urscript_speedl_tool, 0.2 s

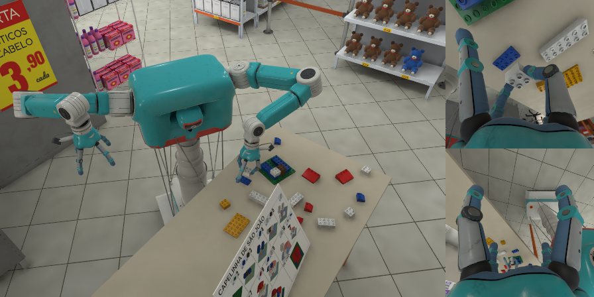R -460 811 801, 0 100 0, 40 -1 92, 126, tips 0 -73 123, 72 0 123, 0 72 123, -72 0 123. L 74 1053 941, -9 98 -16, 86 -1 -52, 25, tips 0 17 122, 85 0 117, 0 -21 122, -90 0 114. Base. Camera 1137, -2 70 71, 100 3 0

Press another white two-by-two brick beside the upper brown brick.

speedl(in_tool([0.000, 0.000, 0.000, 0.00, 0.00, 0.00]), a=5) # right
rq_move(0) # right
set_thumb([0.000, 0.000, 0.000]) # right
set_index([0.000, 0.000, 0.000]) # right
set_middle([0.000, 0.000, 0.000]) # right
set_ring([0.000, 0.000, 0.000]) # right
speedl(in_tool([0.221, 0.161, -0.043, 0.09, 0.01, 0.58]), a=5) # left
rq_move(235) # left
set_thumb([0.000, 0.000, 0.000]) # left
set_index([-0.005, 0.000, 0.003]) # left
set_middle([0.000, 0.000, 0.000]) # left
set_ring([0.017, 0.000, 0.010]) # left
set_base([0.000, 0.000, 0.00])
